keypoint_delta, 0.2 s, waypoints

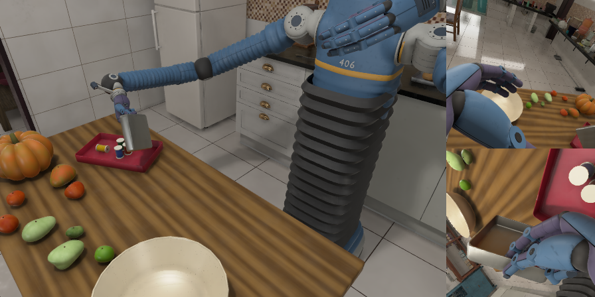R -334 538 1036, 68 -21 -70, -6 94 -34, 0, tips 14 34 144, 24 48 143, 6 48 142, -9 36 58. L 228 141 630, -67 49 56, 59 -10 80, 116, tips 15 27 139, 23 -111 142, 6 -111 142, -11 -111 137. Camera 745, 0 55 83, 100 0 0

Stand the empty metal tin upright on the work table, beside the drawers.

R609477407524576512510572511t504523497i496487493m500491495r500499500 L499500500500499501501500500
